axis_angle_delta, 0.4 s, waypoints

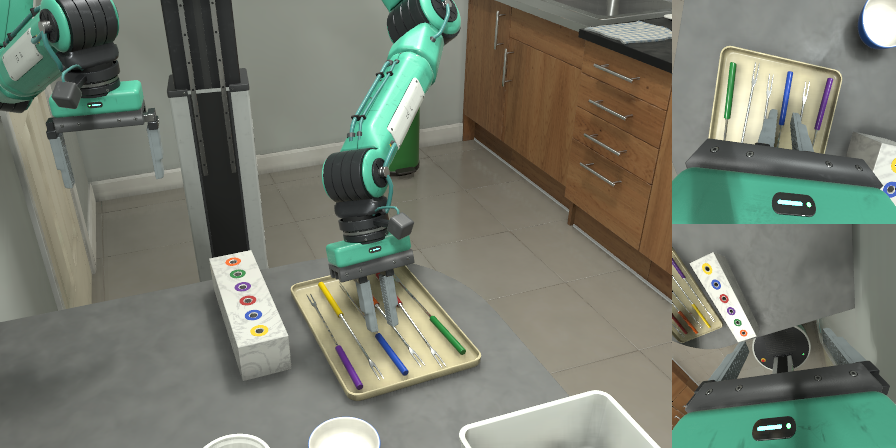R 533 -120 258, 0 0 -100, 0 -100 0, 110. L 666 224 48, 35 9 -93, 22 -98 -1, 20. Camera 1436 57 649, -86 12 -49, 16 99 -4

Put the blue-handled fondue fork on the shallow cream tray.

right position: 0.0 0.0 0.0; rotation: 0.02 -1.00 -0.08 0.1
left position: 0.0 0.1 6.9; rotation: 0.95 -0.27 -0.17 0.1; gripper: 6.0
